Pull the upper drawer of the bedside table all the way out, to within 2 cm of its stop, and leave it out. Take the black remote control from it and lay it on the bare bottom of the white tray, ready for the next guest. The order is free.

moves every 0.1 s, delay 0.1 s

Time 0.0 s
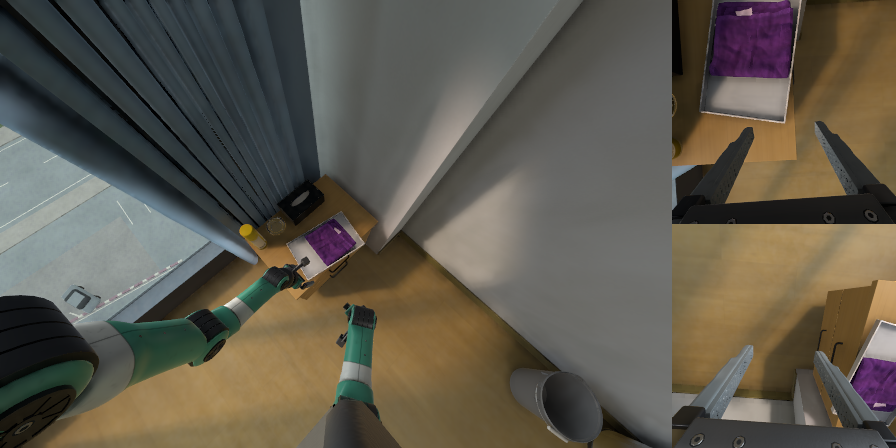C569 R515723244500600500431500573080e505619202 L467731284521596519571498430080e428629238

hold
B500500503
B501500511
B502499523
B503498536
B503498546
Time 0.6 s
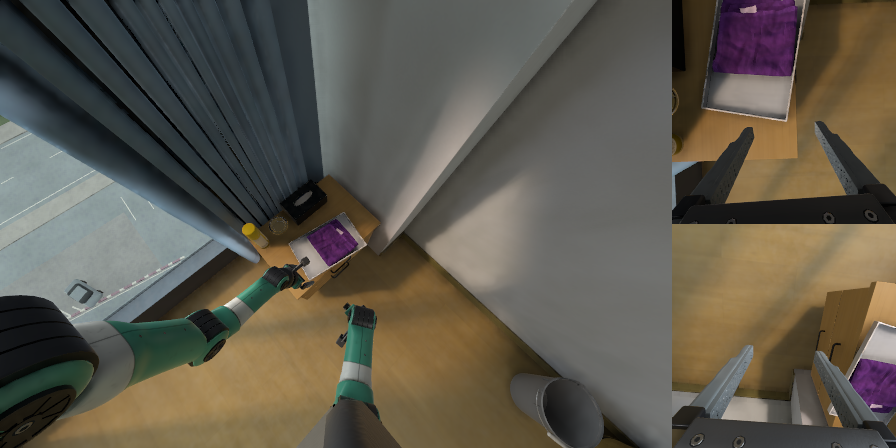C569 R515723244500600500431500573080e505619203 L467731284521596519571498430080e427629237

B504498555
B504498563
B505497570
B505497575
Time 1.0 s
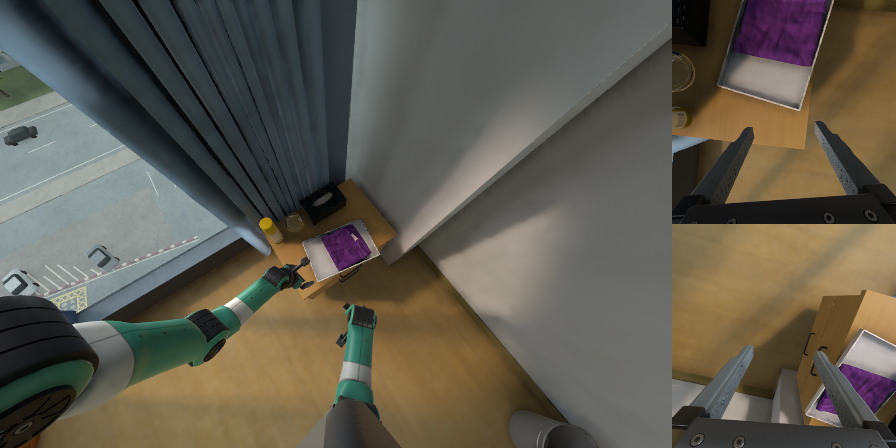C569 R516723244500600500431500573080e505619203 L467731284522596519571498430080e427629237

B506497579
B506497580
B506497579
B505497576
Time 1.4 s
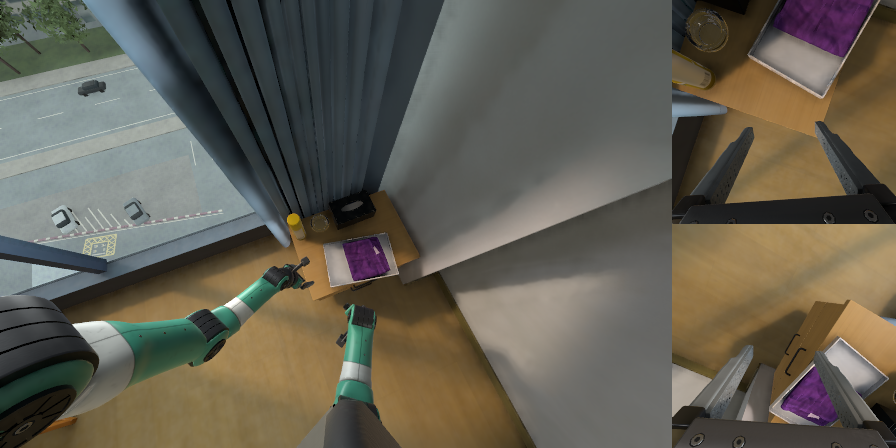C569 R515723244500600500431500573080e505619203 L467731284522596519571498430080e427629237

B505498572
B505498567
B504498559
B503498550
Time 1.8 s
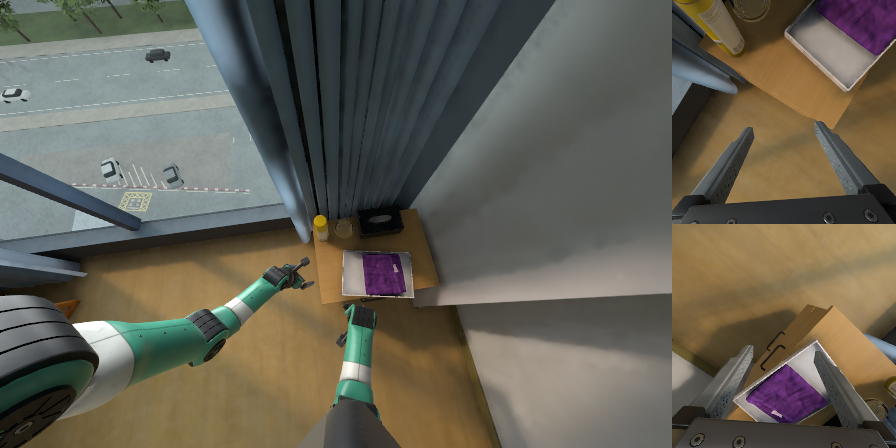C569 R515723244500600500432500573080e505619203 L467731284522596519571498430080e427629237

B503498540
B502499529
B501499517
hold
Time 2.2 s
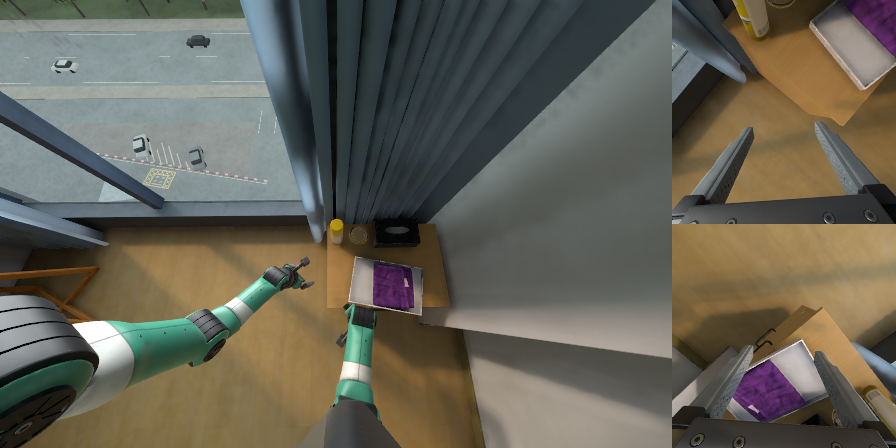C569 R516723244500600500431500573080e505619202 L467731284522596519571498430080e428629238

hold
hold
hold
hold
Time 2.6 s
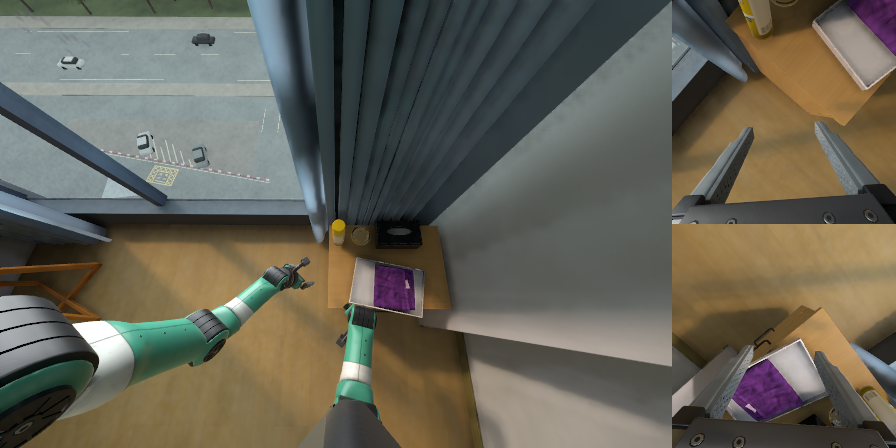C569 R515723244500600500432500573080e505619202 L467731284521596519571498430080e428629238

R503500501501502499460 L498500503500498500500
R506501502502504499460 L495499507501496499500
R512501503505507498460 L490498514502493499500
R518502504507511497460 L485497520504490498500
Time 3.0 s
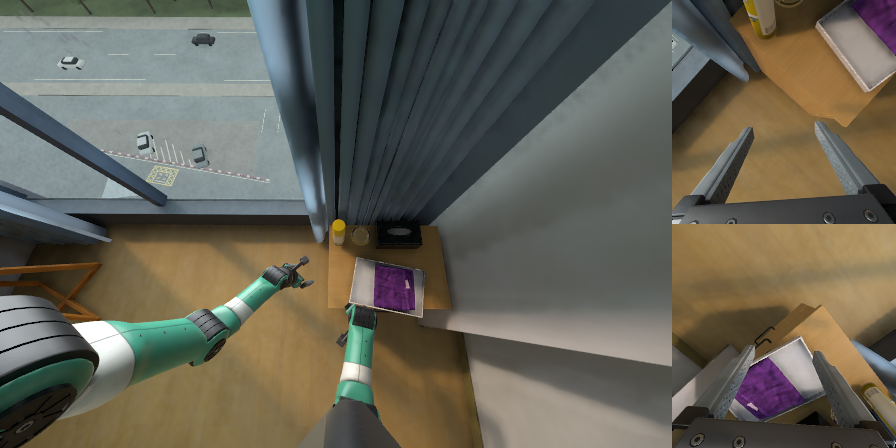C569 R517723245501600502434499575062e505619201 L466731286521595521574498432080e428629238

R524501504509514495460 L479497527505486498500
R529500505511517494473 L473496530506483498500
R531498504512518494500 L472495530506483498500
R531497503512518495500 L473496526505484499500
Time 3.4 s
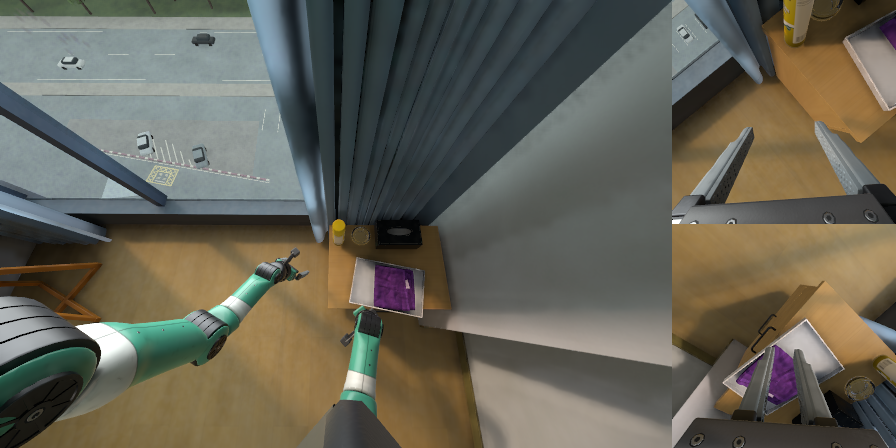C569 R526723246508599513449493586021e506622195 L458730296520593530584499446080e428629238

R531495502512518495500 L478497519504488499500
R531493501513518495500 L484498513503492500500
R531492500513518495500 L491498507502496500500
R530490498513517495500
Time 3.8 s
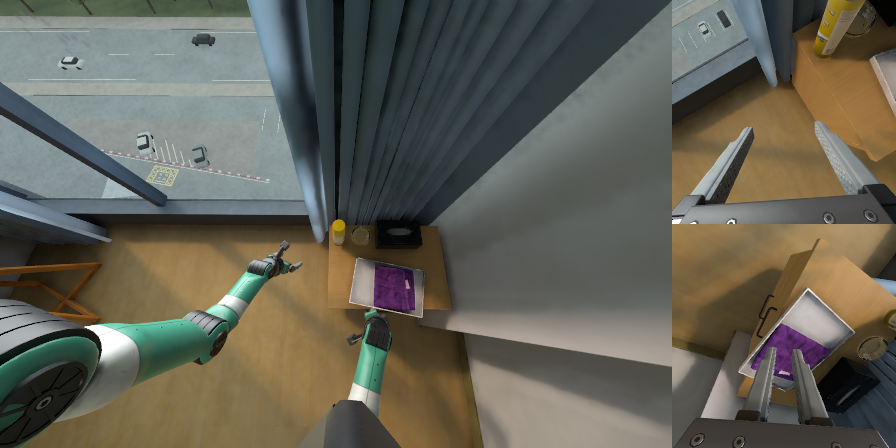C569 R537721246518595524467482593021e506625187 L452729301517592535590500456080e428629238

R530488497513517495500
R529487496514517495500
R529485494514517495500
R528484493514517495500
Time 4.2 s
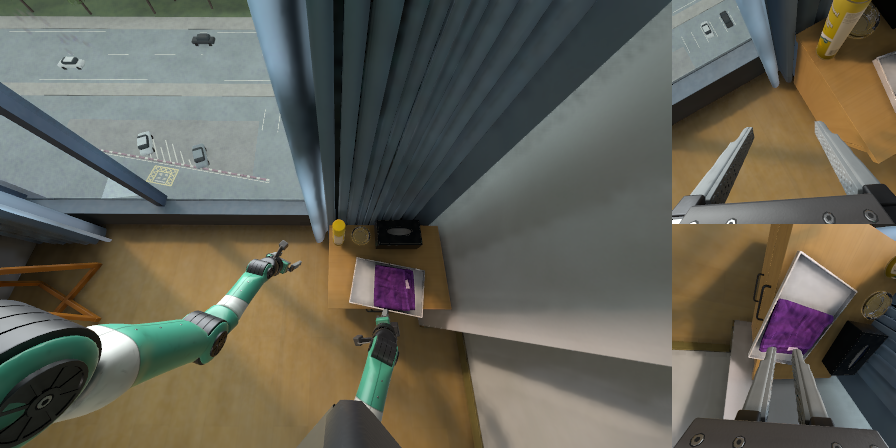C569 R547717245529589534485469594021e504627180 L452729301517592535590500456080e428629238

R526483492513516495500
R523484492512514496500
R517486494510511497500
R512490496507507498500
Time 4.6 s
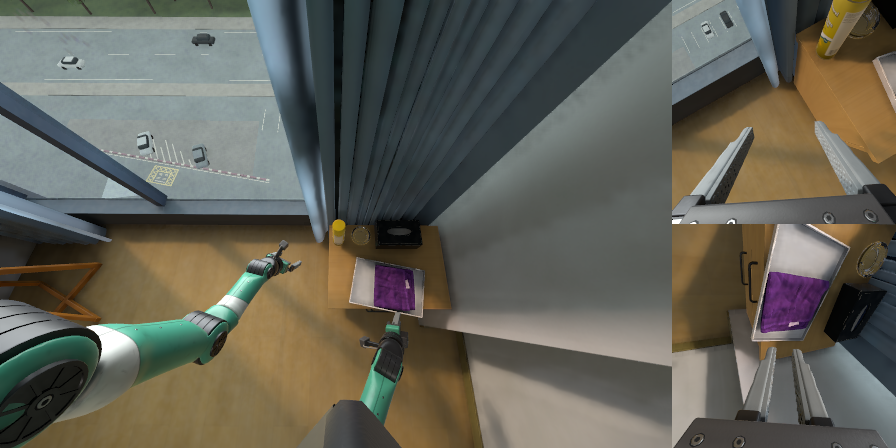C569 R555712243539582541499456590021e502628174 L452729301517592535590500456080e428629238

hold
R503498499
hold
hold
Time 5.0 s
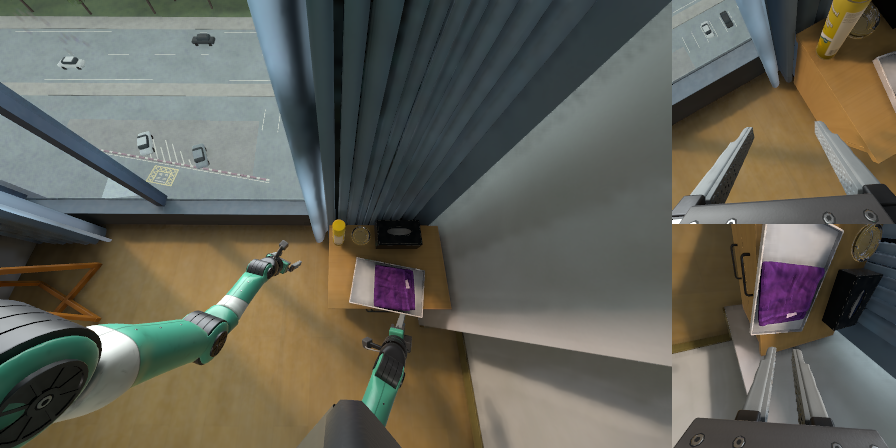C569 R556710242541581542501453588021e501628173 L452729301517592536590500456080e428629238

hold
R500501500 L500501500
R500503500e500503500 L500504500e500503500
R500507500e500508500 L500508500e500508500
R500512500e500513500 L500512501e500513500
R500517500e500517500 L500516500e500517499
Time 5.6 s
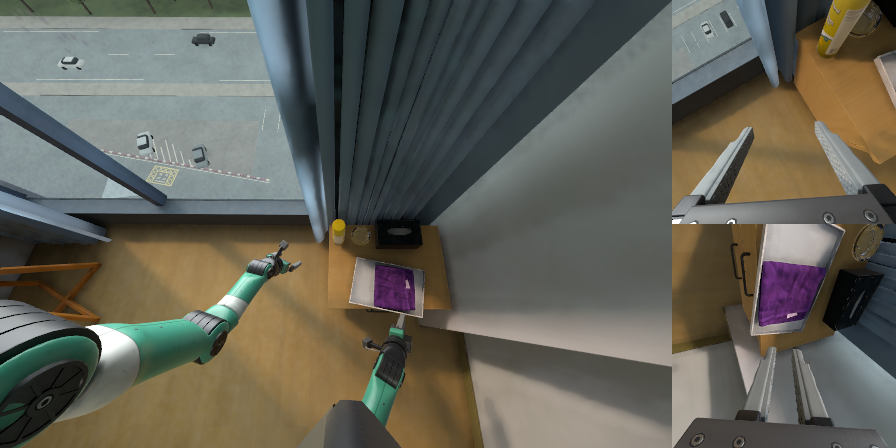C569 R556710242541581542501453588021e501628173 L452729301517592535590500456080e428629238

R500521500e500521500 L500521500e500521500
R500526500e500524501 L500525500e500524501
R500530500e501526502 L500530500e501526504
R500532500e502526503 L500532500e502527505
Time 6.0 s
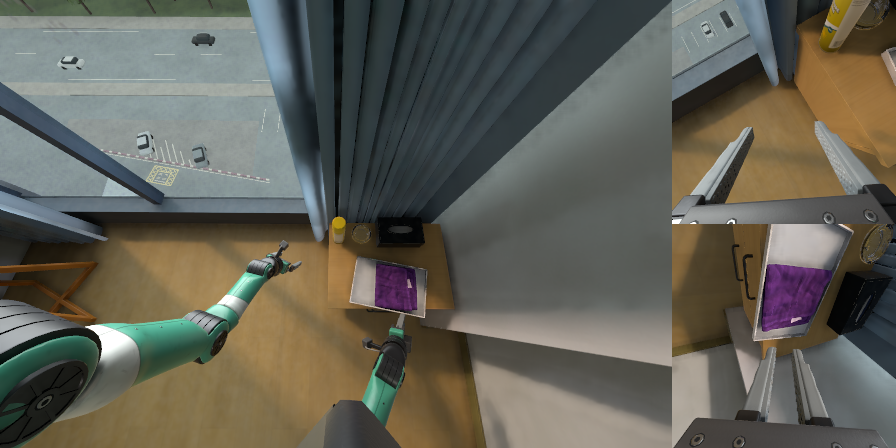C569 R556711242541581542501453588021e502628173 L452729301517592536590500456080e428629238

R500531500e501526502 L500531500e501527505
R500528500e500526501 L500528500e501526502
R500526500e500526500 L500526500e500526500
R500526500e500526500 L500526500e500526500
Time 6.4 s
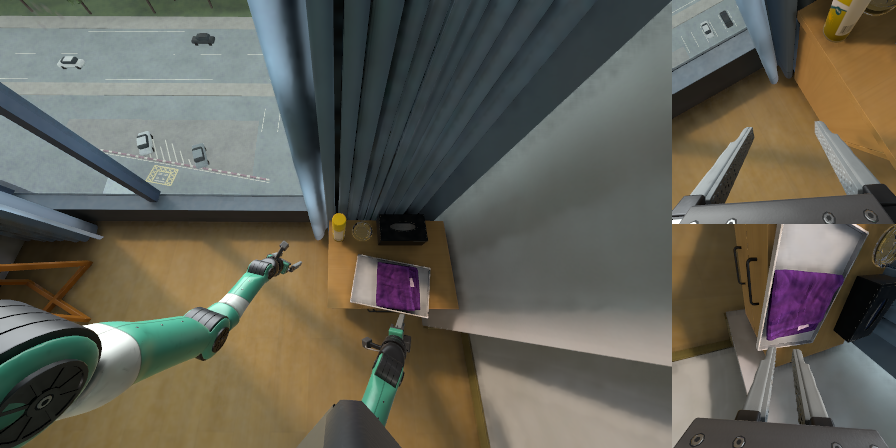C569 R556712242541581542501453588021e502628174 L452731301517592536590500456080e428629240

R500525500e499526499 L500525500e500526499
R500526500e500526500 L500526500e500526500
R500525500e499526499 L500525500e500526499
R500527500e500526500 L500527500e500526501
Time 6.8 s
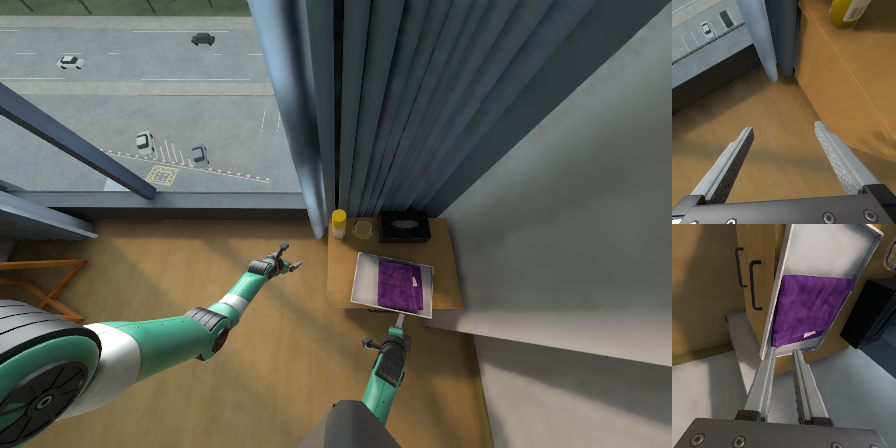C569 R556712242541581542501453588021e502628174 L452731301517592536590500456080e428629240

R500526500e500526500 L500526500e500526500
R500526500e499526500 L500526500e500526500
R500525500e499526499 L500525500e500526499
R500526500e500526500 L500526500e500526500
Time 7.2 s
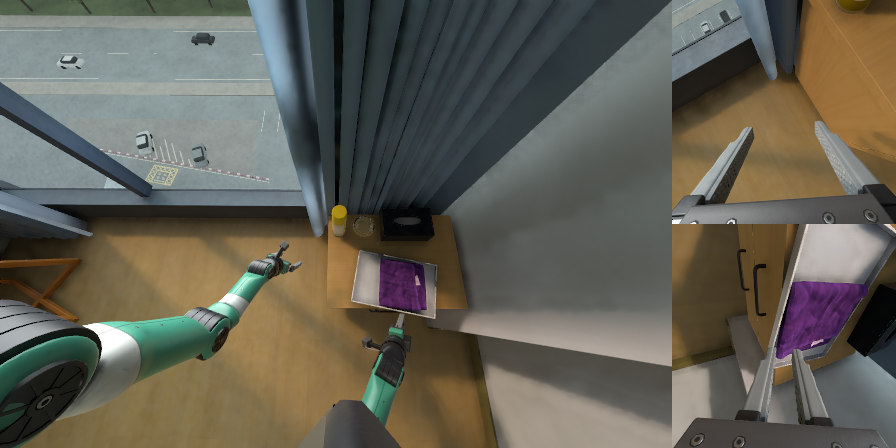C569 R556712242541581542501453588021e502628174 L452731301517592536590500456080e428629239

R500526500e500526500 L500526500e500526500
R500526500e500526500 L500526500e500526500
R500525500e499526499 L500525500e500526499
R500525500e499526499 L500525500e500526499
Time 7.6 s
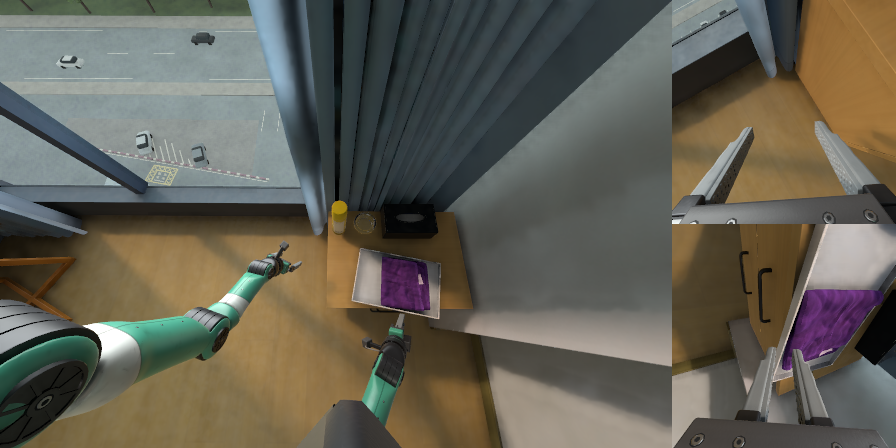C569 R556712242541581542501453588021e502628174 L452731301517592536590500456080e428629239

R500527500e500526500 L500526500e500526500
R500526500e500526500 L500526500e500526500
R500525500e499526499 L500525500e500526499
R500525500e499526499 L500526500e500526500
